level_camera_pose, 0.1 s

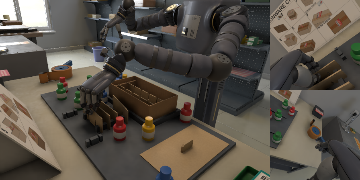R -127 195 1141, 0 100 0, -91 0 -41, 96, tips 15 -12 123, 21 106 124, 4 106 125, -13 107 122, -28 104 102. L -134 317 543, -9 99 -7, 78 11 62, 0, tips 15 -38 124, 24 -54 125, 7 -53 126, -10 -40 63, -21 -40 57. Base. Camera 386, 1 41 91, 100 -3 0
R468549535500600500409500459096t500500500i500500500m500500500r500500500l500500500 L466579386491599493578511562000t500500500i500500500m500500500r500500500l500500500 B500500500

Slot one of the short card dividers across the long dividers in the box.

L467572386491599493578511561000t500497499i500501500m500503499l500500499
